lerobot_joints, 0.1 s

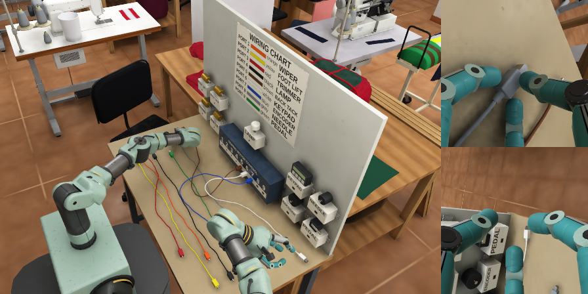R joints 120 42 -104 128 105 -124 -28, 536 -255 284, 70 -37 -62, -55 28 -79, 33, tips 0 -26 152, 20 11 146, -20 12 146. L joints 76 41 -94 38 68 -91 -52, 601 658 21, 2 78 -63, 1 63 78, 23, tips 0 14 146, 20 -11 146, -20 -12 147. Torso joints 299. Base. Camera 35 -682 1287, 39 63 -68, 86 -51 2
{"right_j1.pos": 119.7, "right_j2.pos": 41.8, "right_j3.pos": -104.5, "right_j4.pos": 127.6, "right_j5.pos": 105.1, "right_j6.pos": -124.0, "right_j7.pos": -28.3, "right_grip.pos": 23, "right_thumb_x.pos": 0.0, "right_thumb_y.pos": -26.5, "right_thumb_z.pos": 152.4, "right_index_x.pos": 20.0, "right_index_y.pos": 11.2, "right_index_z.pos": 146.4, "right_middle_x.pos": -20.3, "right_middle_y.pos": 11.6, "right_middle_z.pos": 146.1, "left_j1.pos": 76.3, "left_j2.pos": 40.8, "left_j3.pos": -94.4, "left_j4.pos": 38.4, "left_j5.pos": 68.5, "left_j6.pos": -91.4, "left_j7.pos": -52.0, "left_grip.pos": 17, "left_thumb_x.pos": 0.0, "left_thumb_y.pos": 13.6, "left_thumb_z.pos": 146.3, "left_index_x.pos": 19.7, "left_index_y.pos": -11.3, "left_index_z.pos": 146.4, "left_middle_x.pos": -19.8, "left_middle_y.pos": -11.7, "left_middle_z.pos": 146.5, "t1.pos": 298.8, "forward.pos": 0.0, "left.pos": 0.0, "turn_left.pos": 0.0}

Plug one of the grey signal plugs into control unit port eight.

{"right_j1.pos": 119.7, "right_j2.pos": 41.8, "right_j3.pos": -104.5, "right_j4.pos": 127.6, "right_j5.pos": 105.1, "right_j6.pos": -124.0, "right_j7.pos": -28.3, "right_grip.pos": 23, "right_thumb_x.pos": 0.0, "right_thumb_y.pos": -26.7, "right_thumb_z.pos": 152.5, "right_index_x.pos": 19.9, "right_index_y.pos": 11.2, "right_index_z.pos": 146.5, "right_middle_x.pos": -20.2, "right_middle_y.pos": 11.6, "right_middle_z.pos": 146.2, "left_j1.pos": 76.3, "left_j2.pos": 41.1, "left_j3.pos": -94.4, "left_j4.pos": 39.3, "left_j5.pos": 68.6, "left_j6.pos": -92.1, "left_j7.pos": -51.4, "left_grip.pos": 16, "left_thumb_x.pos": 0.0, "left_thumb_y.pos": 13.6, "left_thumb_z.pos": 146.3, "left_index_x.pos": 19.5, "left_index_y.pos": -11.3, "left_index_z.pos": 146.4, "left_middle_x.pos": -19.8, "left_middle_y.pos": -11.8, "left_middle_z.pos": 146.5, "t1.pos": 298.8, "forward.pos": 0.0, "left.pos": 0.0, "turn_left.pos": 0.0}
